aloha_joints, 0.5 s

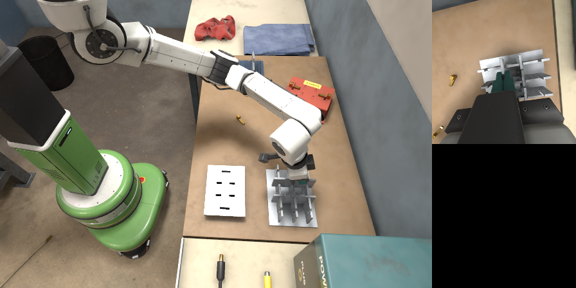R joints -43 54 80 93 -37 -86 -51, 877 -65 96, 37 5 -93, 13 -99 0, 6. Torso joints 563. Base. Camera 699 -463 823, -13 55 -83, 98 18 -3
[-0.742, 0.941, 1.403, 1.622, -0.645, -1.494, -0.886, 0.06, 0.563, 0.000, 0.000, 0.000]

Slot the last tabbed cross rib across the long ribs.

[-0.745, 0.908, 1.437, 1.570, -0.613, -1.429, -0.877, 0.00, 0.564, 0.000, 0.000, 0.000]
